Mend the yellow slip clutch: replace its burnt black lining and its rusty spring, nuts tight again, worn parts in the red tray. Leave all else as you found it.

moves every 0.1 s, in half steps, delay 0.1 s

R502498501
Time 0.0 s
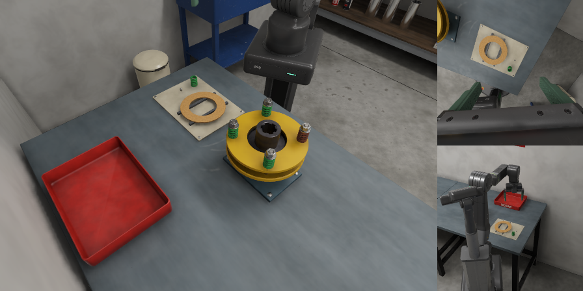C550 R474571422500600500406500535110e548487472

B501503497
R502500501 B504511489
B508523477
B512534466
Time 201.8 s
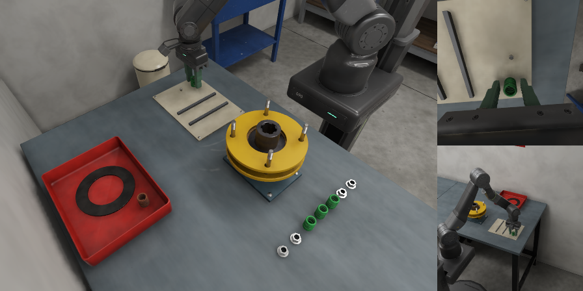C550 R481642435500600500436500577038e535509425

hold
hold
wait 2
R502498501499500502493
hold
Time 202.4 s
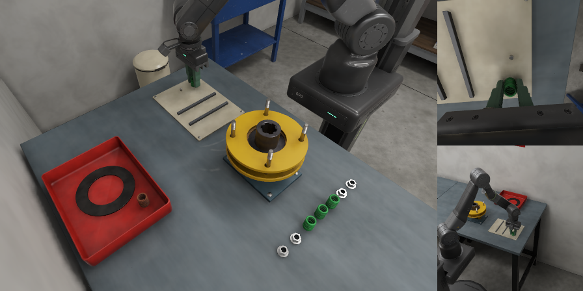C550 R481642435500600500436500577023e535509425

hold
hold
R504472497
R509446491
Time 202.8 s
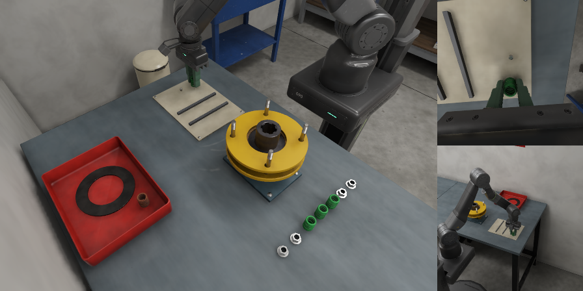C550 R481641435500600500436500577023e536508425

R529426467
R550418442
R564420424
R571430414
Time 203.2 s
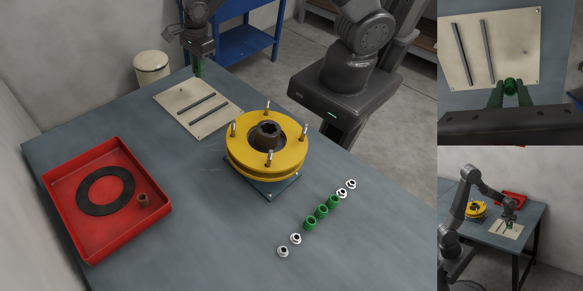C550 R488626426499600500436499577023e548500422

R577438408
R578444404
R578448404
R579452402
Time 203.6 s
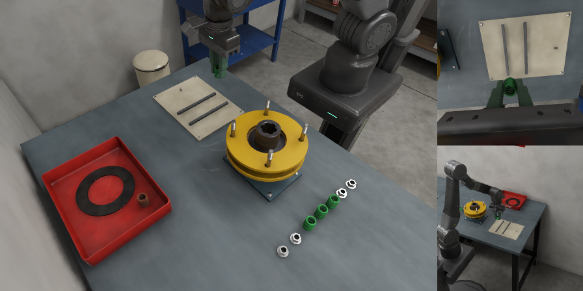C550 R504613406499600501436499577023e568491418

R581454403
R582458401
R582462401
R581464399
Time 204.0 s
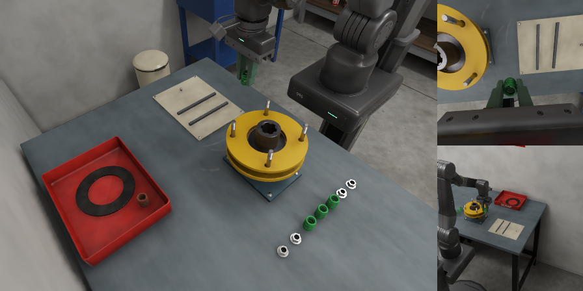C550 R523603382499600501436499577023e587487418

R582468397
R582474397
R581482399
R576494403
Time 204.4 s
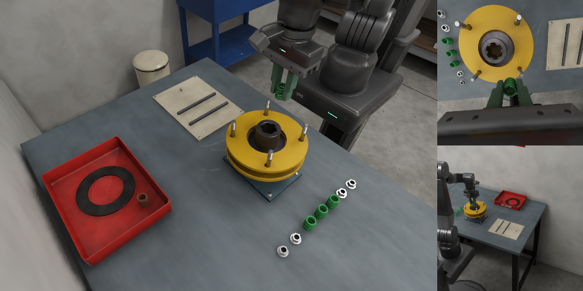C550 R538597363499600501436499577023e592486417

R558510428
R535522454
R514518480
hold
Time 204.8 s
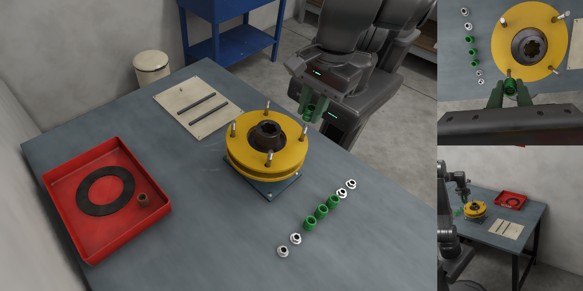C550 R549600350499600500436499577023e593487411

hold
hold
R502500501
hold
R499506502
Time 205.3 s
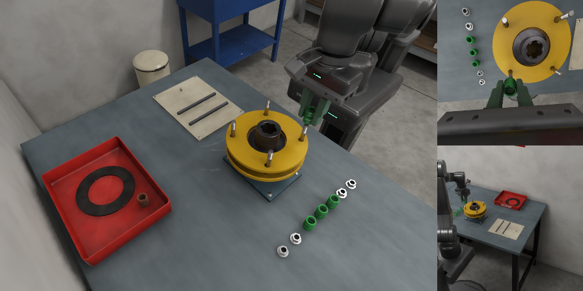C550 R549600349499600500436500577023e593487410

R499518502
R499536502
R500552500
R500554500
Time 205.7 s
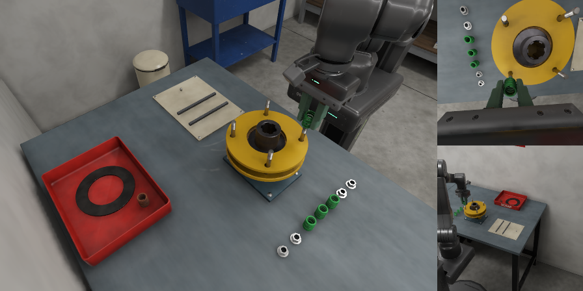C550 R549606349500600500436500577023e591488405

R499544502
R499526502
R501514503
R501506503500500500513
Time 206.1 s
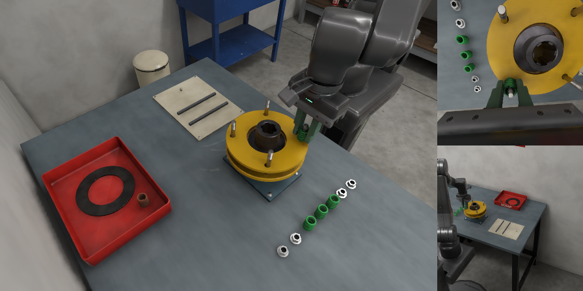C550 R549614349500600500436500577023e589490401

hold
hold
hold
hold
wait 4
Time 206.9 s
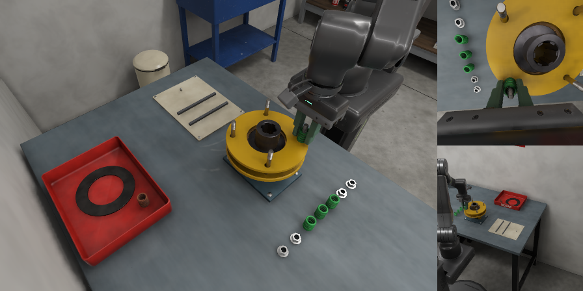C550 R549615349500600500436500577023e589490400

hold
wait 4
R498498504
hold
hold
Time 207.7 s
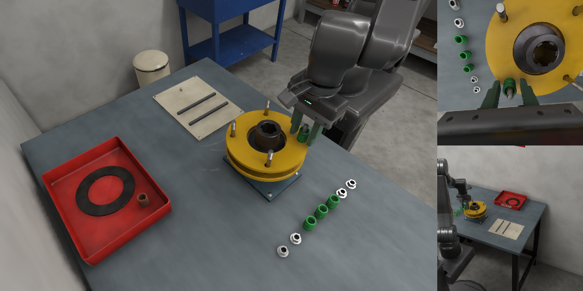C550 R549615350500600500436500577036e589490401

hold
R502478501
R502452501
R502434496
R501434485500500500503
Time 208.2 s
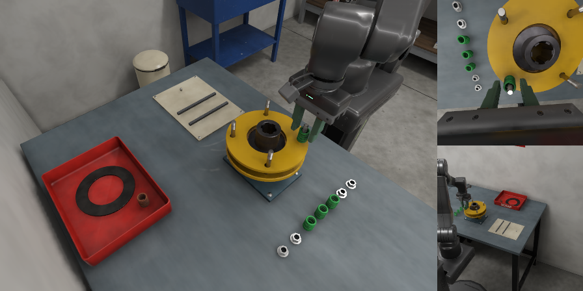C550 R549610349500600500436500577036e590489404

R503460457
R505494427
R509532407
R508556400
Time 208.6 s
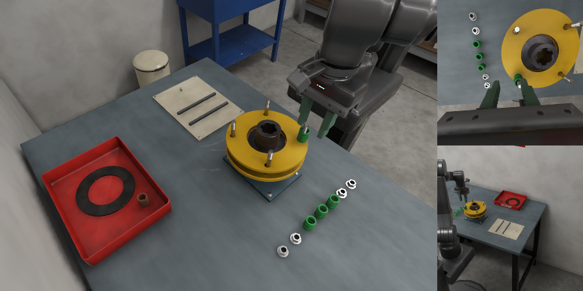C550 R549602338499600500436499577039e590491398

R508574404
R508582413
R506590426
R505592443
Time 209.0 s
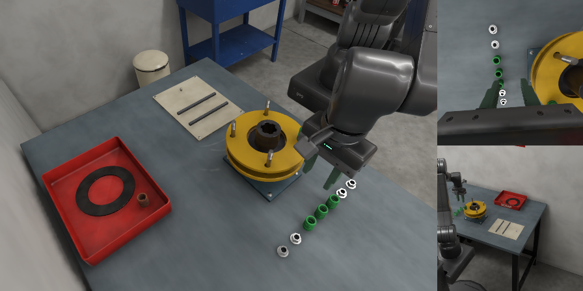C550 R551619317500600501436499577039e586502376

R503578466
R500554487
R501526498
R501508503
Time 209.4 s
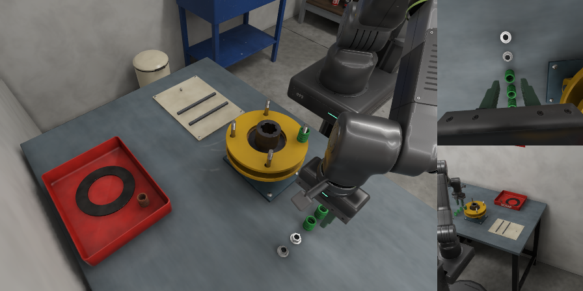C550 R551634310500600501436499577039e584509366

hold
hold
R499522502
R501544503
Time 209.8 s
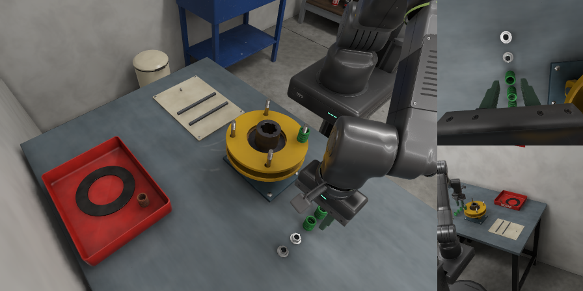C550 R551634311500600500436499577039e584509366

R501546503
R501534503
R500518504
hold
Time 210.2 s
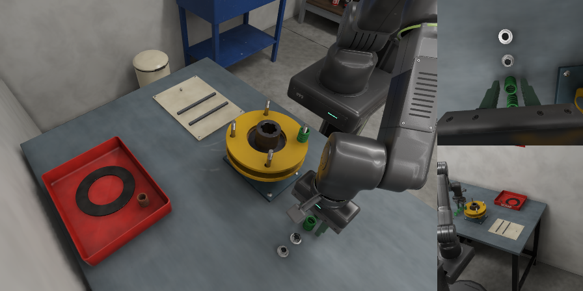C550 R551643310500600500436499577039e583513361

hold
R499496502500500500478
hold
hold
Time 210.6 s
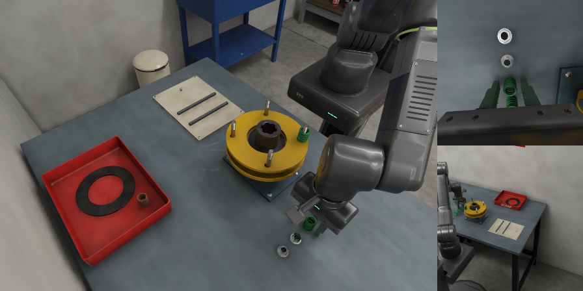C550 R551644311500600500436499577039e583514361

hold
hold
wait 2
R501498503498500499493
hold
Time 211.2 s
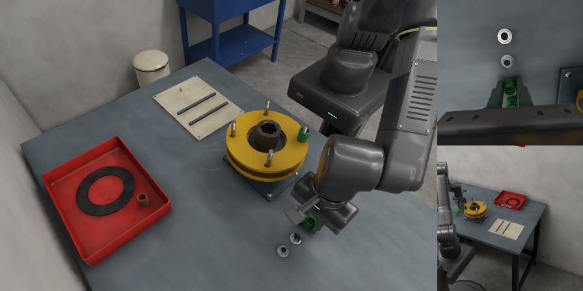C550 R551644311500600500436500577023e583514361

R501498503500500500500
hold
R499496502
R498476504
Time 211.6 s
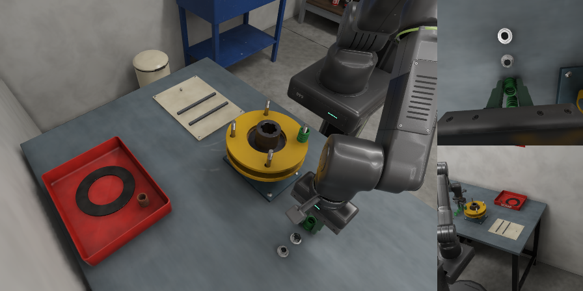C550 R551644311500600500436500577023e583514361

R496450505
R487420514
R476398524
R463388536
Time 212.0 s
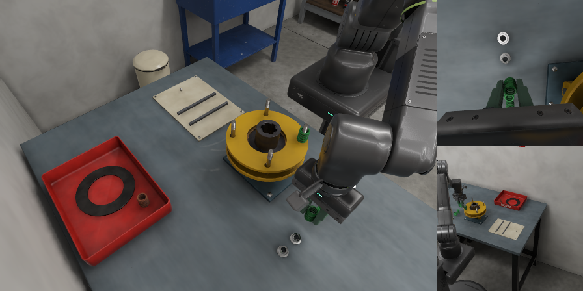C550 R548628313500600500436500577023e583506371

R455390543
R447396550
R441406554
R439422555
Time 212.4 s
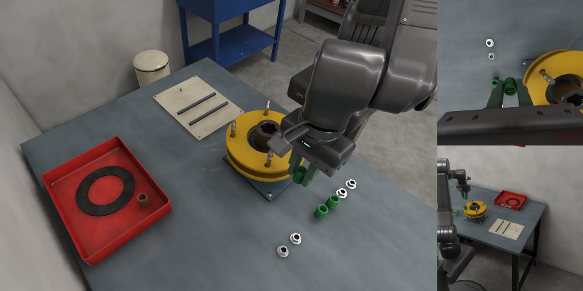C550 R539608322500600500436500576023e583498383

R442442552
R460476539
R476502524
R490510511
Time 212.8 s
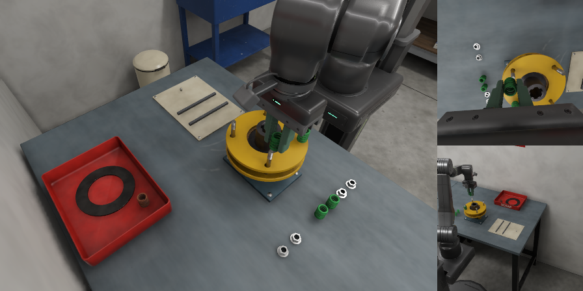C550 R529599331500600500436500576023e581494392

hold
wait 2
R501500503
hold
R501500503
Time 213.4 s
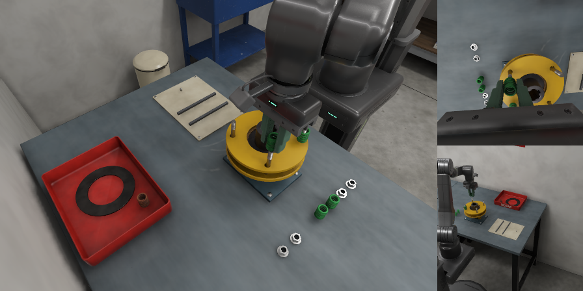C550 R528600332500600500436500576023e580495392

hold
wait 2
R501512503
R501526503
R501544503
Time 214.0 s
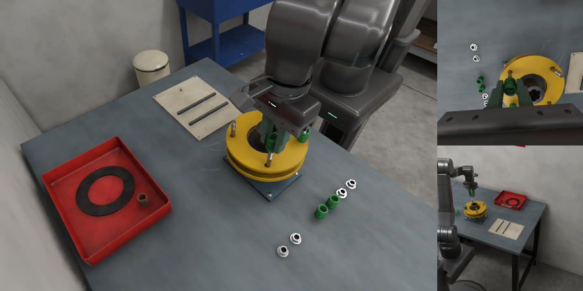C550 R528602332500600500436500577023e579495391

R502552501
R502548501
R501534503
R501520503
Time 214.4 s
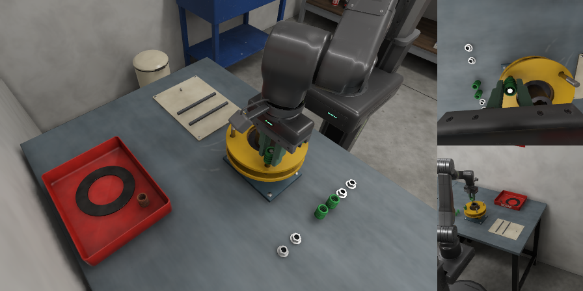C550 R528612332500600500436500576023e577498386

R501510503500500500513
hold
hold
hold
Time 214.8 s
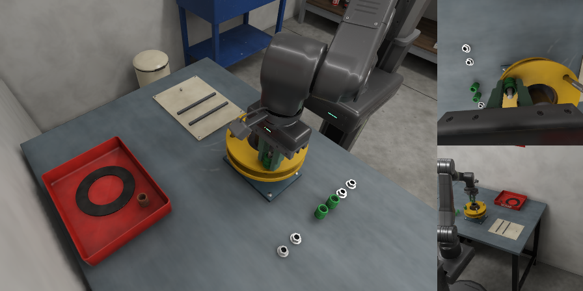C550 R528615332500600500436500576031e577498386

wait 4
R501496503
hold
hold
hold
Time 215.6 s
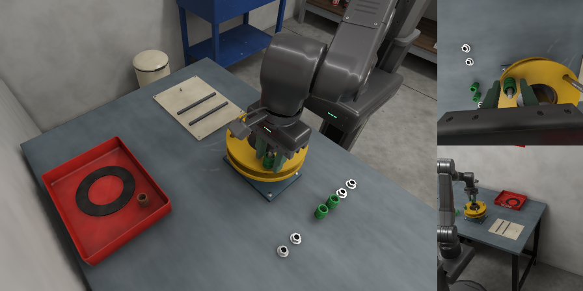C550 R528614332500600501436500576036e577498386

R502476501
R504454502
R506438501
R512438497
R538458485
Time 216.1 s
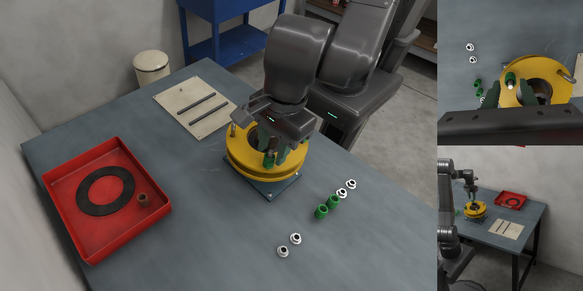C550 R529604331500600500436500577036e580495391

R566490472
R586524463
R590550463
R585572465
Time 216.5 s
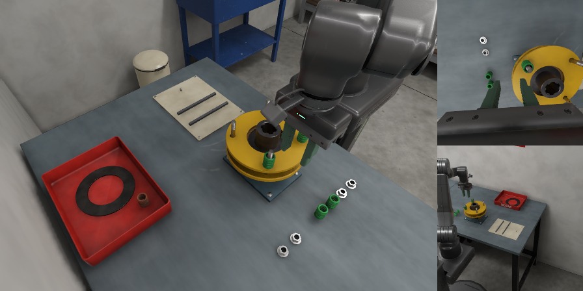C550 R541603326500600501436499577036e585495390

R574584469
R555592477
R540594486
R521576492
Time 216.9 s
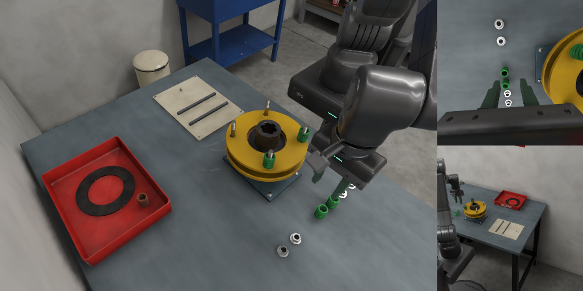C550 R556621319500600501436499576036e589500378

R510552498
R501524503
R501506503
hold
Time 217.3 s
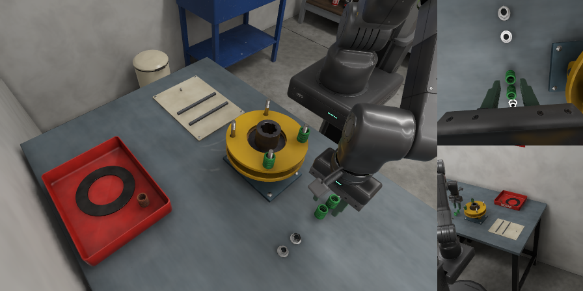C550 R559634317500600501436499576036e588505370

hold
R498522504
R498546504
R498548504
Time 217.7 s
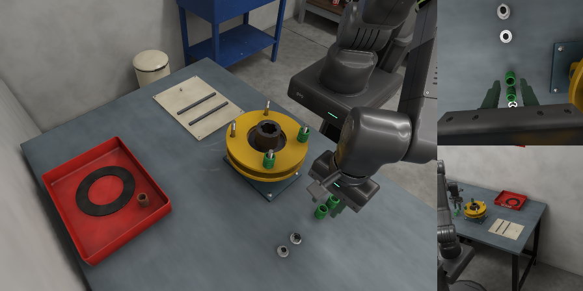C550 R559637317500600501436500576036e588506369

R501536503
R501518503
hold
hold
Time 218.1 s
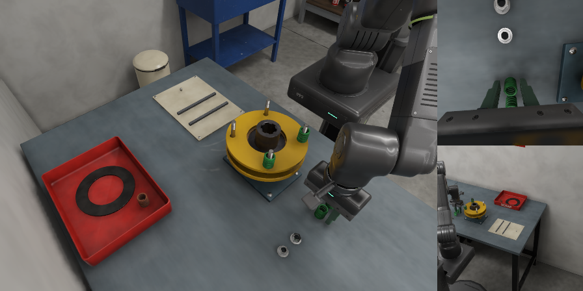C550 R559644317500600501436499576036e587510364

R500498504500500500481
hold
hold
hold
hold
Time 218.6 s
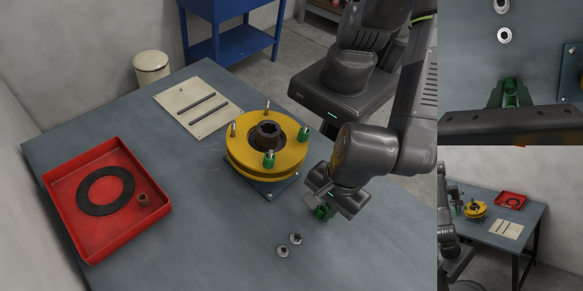C550 R559644318500600501436499576023e587510364

hold
R499498502498500499493
hold
hold
hold
